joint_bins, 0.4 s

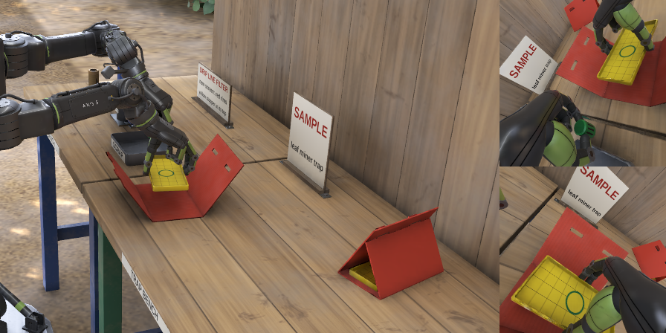R joints 92 0 -87 67 70 -62 36, 567 138 87, 0 1 -100, 81 59 1, 78, tips 15 -8 124, 24 85 125, 6 85 125, -10 43 56, -22 42 51. L joints 86 75 -76 128 65 -77 56, 436 293 100, -1 0 -100, -100 -3 1, 10, tips 17 -29 107, 18 -63 108, 6 -45 63, -10 -43 56, -22 -42 51. Torso joints 275. Base. Camera 1331 -1326 823, -33 86 -40, 92 39 7

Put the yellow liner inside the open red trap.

115 127 123 120 132 144 102 168 128 128 128 128 128 128 128 128 128 128 128 128 128 128 128 118 121 121 127 112 135 138 0 128 128 128 128 128 128 128 128 128 128 128 128 128 128 128 127 128 128 128
